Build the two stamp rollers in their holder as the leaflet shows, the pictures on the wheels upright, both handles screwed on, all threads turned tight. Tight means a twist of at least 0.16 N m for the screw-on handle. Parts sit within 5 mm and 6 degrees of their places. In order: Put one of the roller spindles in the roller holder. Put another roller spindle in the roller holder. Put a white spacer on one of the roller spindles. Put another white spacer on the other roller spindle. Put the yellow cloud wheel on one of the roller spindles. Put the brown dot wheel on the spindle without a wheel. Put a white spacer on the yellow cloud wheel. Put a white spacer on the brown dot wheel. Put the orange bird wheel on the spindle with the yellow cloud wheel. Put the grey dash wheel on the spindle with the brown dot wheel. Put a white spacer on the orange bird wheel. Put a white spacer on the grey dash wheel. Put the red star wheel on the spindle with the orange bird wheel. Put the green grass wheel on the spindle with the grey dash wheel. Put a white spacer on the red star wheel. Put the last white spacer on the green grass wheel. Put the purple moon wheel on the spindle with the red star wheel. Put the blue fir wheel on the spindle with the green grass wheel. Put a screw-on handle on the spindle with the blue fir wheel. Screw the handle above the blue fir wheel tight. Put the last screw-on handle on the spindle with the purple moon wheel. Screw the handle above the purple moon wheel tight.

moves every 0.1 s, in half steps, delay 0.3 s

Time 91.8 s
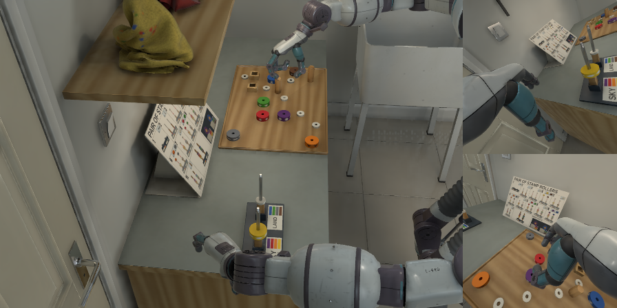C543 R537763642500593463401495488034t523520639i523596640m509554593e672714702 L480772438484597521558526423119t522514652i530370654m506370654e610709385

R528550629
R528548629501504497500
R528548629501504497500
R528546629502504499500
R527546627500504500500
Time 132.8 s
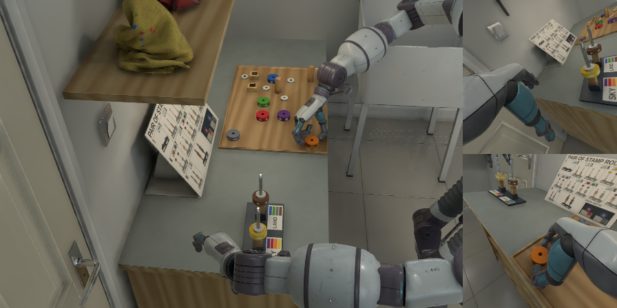C543 R558805596510593463408495462034t523521639i523596641m509555592e664729695 L480772438484597521558526423119t522514652i530370654m506370654e610709385

hold
Rt500504497i501496498
Ri501496500
Rt500499503i501498500
Rt500502502i500495498m500500497
Rt501506501i501493497m500499496
Rt501508499
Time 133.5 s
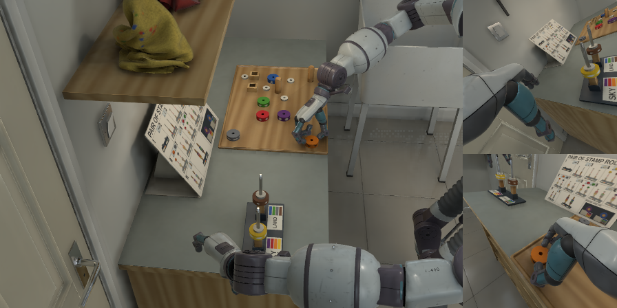C543 R558805596510593463408495462027t524525634i525590636m509555592e664729695 L480772438484597521558526423119t522514652i530370654m506370654e610709385

Rt501508496i501493498m500500496
Rm500500496
Rm500500496
Rm500500496
Rm500500496
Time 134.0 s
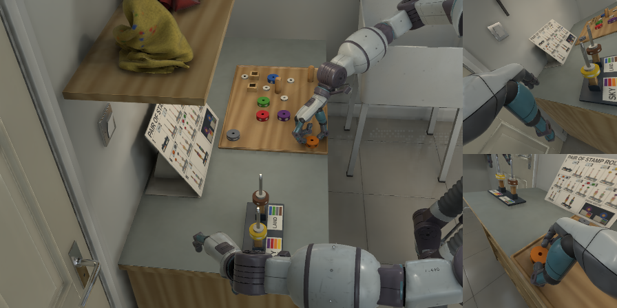C543 R558805596510593463408495462025t524526635i525588635m509554587e664729695 L480772438484597521558526423119t522514652i530370654m506370654e610709385

R500500500
R500486500m500501497
R499470498
R496446486t501509497i501491498m500501498
R494430470
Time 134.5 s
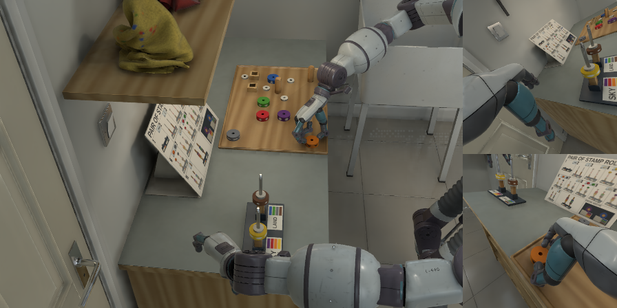C543 R558805596510593463408495462025t524526634i525589635m509554581e664729695 L480772438484597521558526423119t522514652i530370654m506370654e610709385

R485426433m500501499
R477434399
R472442375e421562446
R469442372e410562436
R468444370e404562425
